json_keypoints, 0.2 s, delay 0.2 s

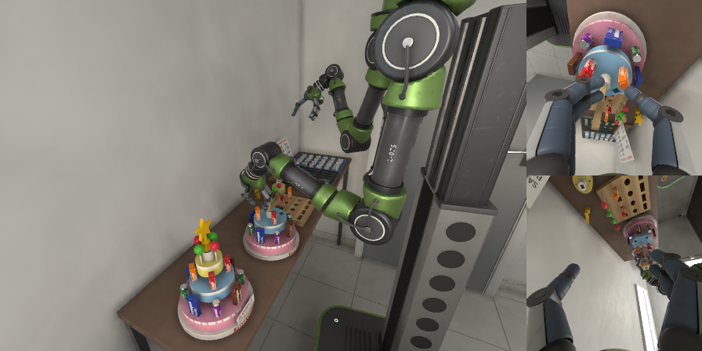R 409 -439 1262, 31 53 -79, -87 50 0, 100, tips 0 -59 146, 12 58 147, -12 58 147. L 474 44 1034, -4 -29 -96, 100 -2 -3, 28, tips 0 23 145, 12 -22 146, -12 -22 147. Base. Camera 172 773 1514, 32 -85 -42, -94 -34 -5
{"right": {"points": [372.6, -503.4, 1356.6, 461.2, -469.2, 1262.0, 357.4, -409.4, 1262.2], "thumb": [0.0, -58.9, 145.7], "index": [11.5, 57.9, 146.7], "middle": [-11.5, 57.9, 146.7]}, "left": {"points": [478.0, 78.9, 1149.1, 497.6, 43.6, 1033.6, 449.7, 44.3, 1035.2], "thumb": [0.0, 23.1, 145.3], "index": [11.5, -21.6, 146.4], "middle": [-11.5, -22.2, 146.9]}, "base": [0.0, 0.0, 0.000]}

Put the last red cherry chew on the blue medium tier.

{"right": {"points": [372.4, -503.2, 1356.7, 461.2, -469.1, 1262.1, 357.1, -409.1, 1262.3], "thumb": [0.0, -59.5, 145.7], "index": [11.5, 57.5, 147.0], "middle": [-11.5, 57.6, 147.0]}, "left": {"points": [412.8, 94.2, 1162.0, 442.2, 73.5, 1045.0, 396.6, 58.1, 1046.2], "thumb": [0.0, 23.2, 145.3], "index": [11.5, -21.8, 146.3], "middle": [-11.5, -22.6, 146.9]}, "base": [0.1, 0.0, 0.000]}
